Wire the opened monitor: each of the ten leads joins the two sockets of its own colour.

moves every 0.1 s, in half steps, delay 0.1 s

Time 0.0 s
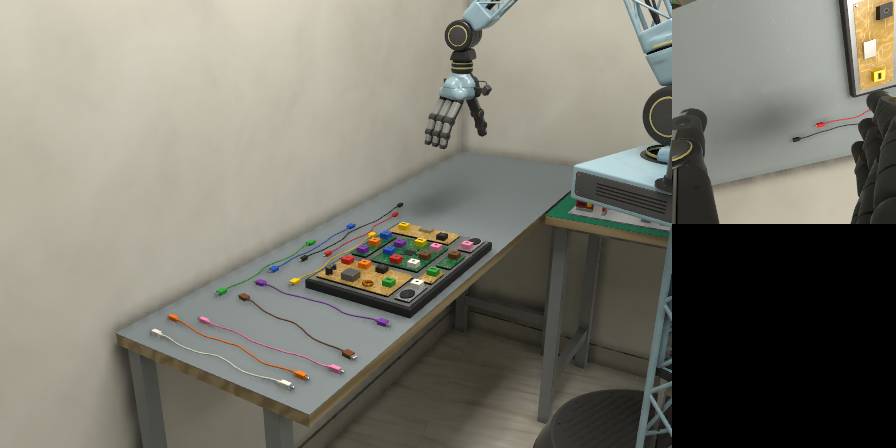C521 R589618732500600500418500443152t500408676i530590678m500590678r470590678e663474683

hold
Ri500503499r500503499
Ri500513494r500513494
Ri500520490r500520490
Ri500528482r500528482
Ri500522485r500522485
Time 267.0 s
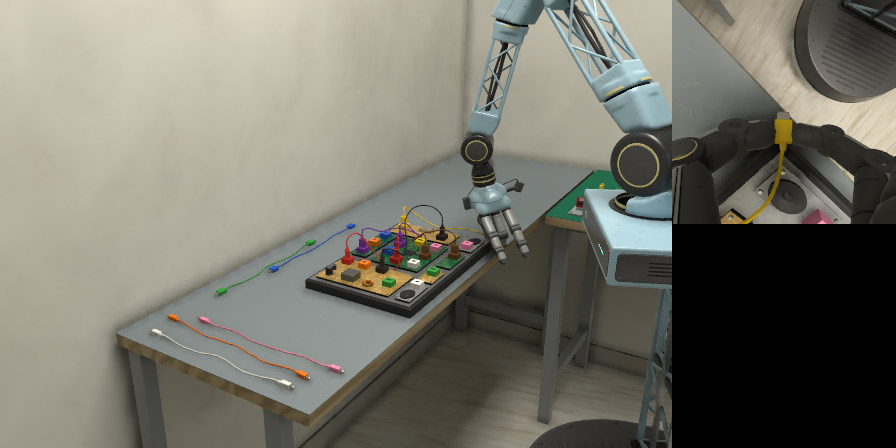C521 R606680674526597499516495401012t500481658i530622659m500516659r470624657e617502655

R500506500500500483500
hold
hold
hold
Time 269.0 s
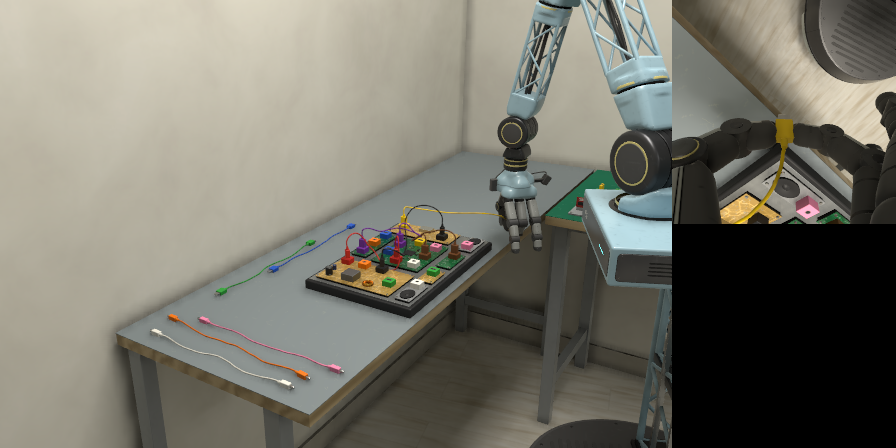C521 R616672676500600500517500401010t500482657i530596676m500516659r470599675e641492653

Ri500507496r500507496
Ri500520488r500521487
Ri500521487r500521487
Ri500519487r500520485
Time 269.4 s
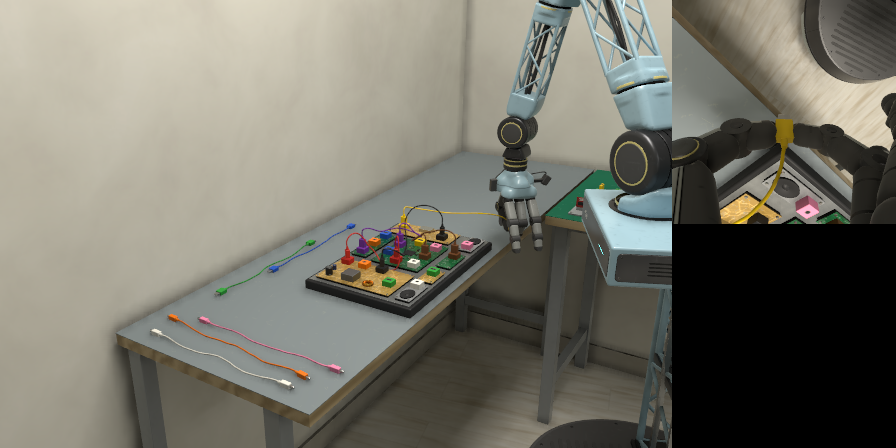C521 R616672676500600500517500401010t500482657i530606670m500516659r470611668e641492653

Ri500513491r500512490
Ri500509494
Ri500507495
hold
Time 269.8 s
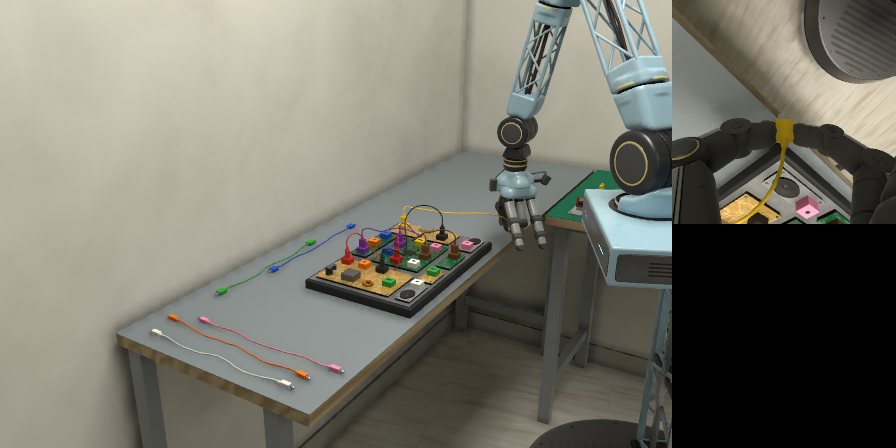C521 R616672676500600500517500401010t500482657i530624658m500516659r470625656e641492653

hold
hold
R493486498501506502500
R484470497499516504500
R471444495500532506500
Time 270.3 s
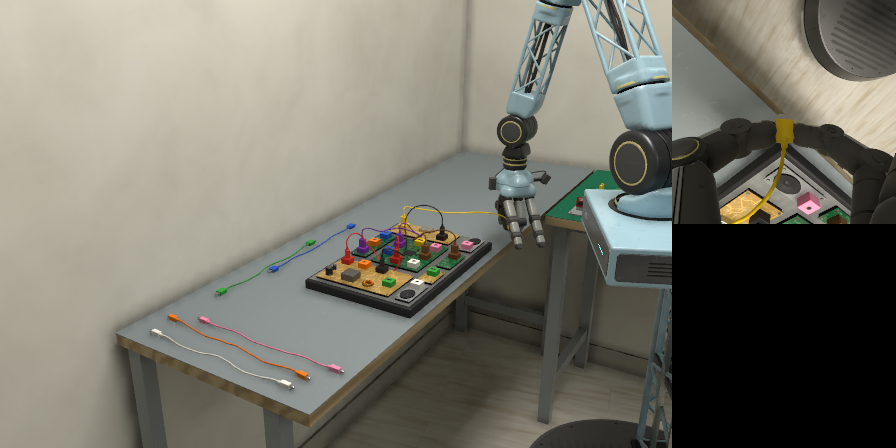C521 R614669676499600500512500401010t500482657i530625657m500516659r470626655e643490650

R460422495499546509500
R449402492499556511500
R442394490499562511500
R435392491502568512500
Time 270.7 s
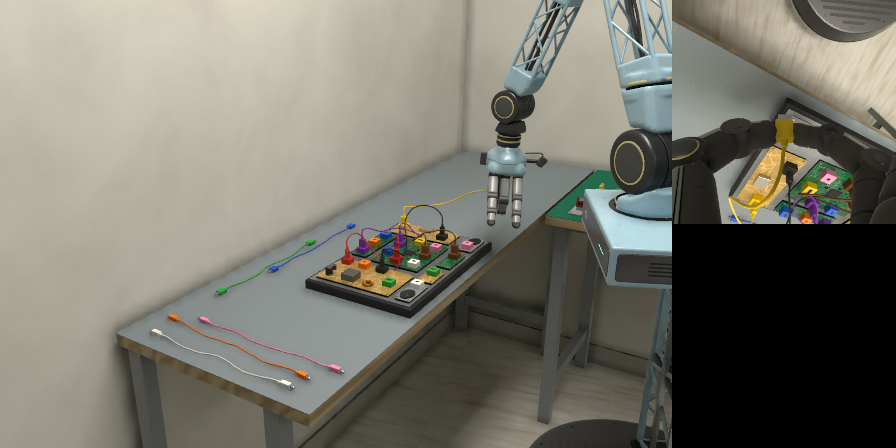C521 R606653675494600501479500402010t500482657i530625657m500516659r470626655e649483637

R435400491504570511500
R442422490504564511500
R449448494503556509500
R453462497505550509500
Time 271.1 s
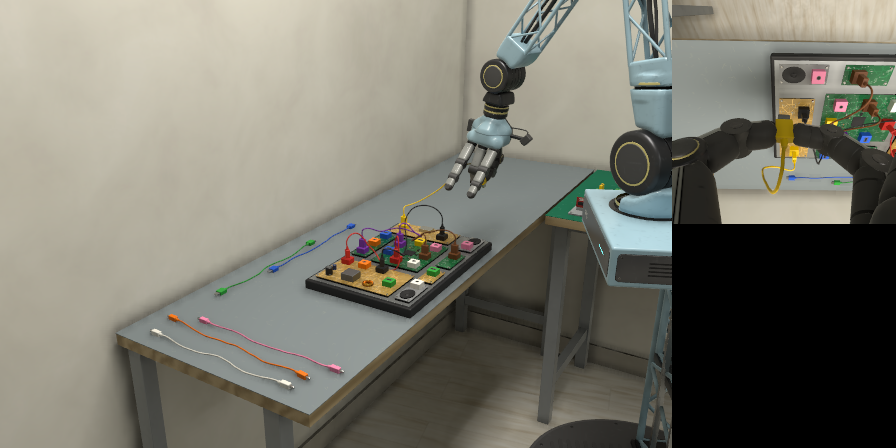C521 R592633673488599510432499427010t500482657i530625657m500516659r470626655e653477613

R456470494506546506500
R459476493506544504500
R460482495506542504500
R461484497506542504500
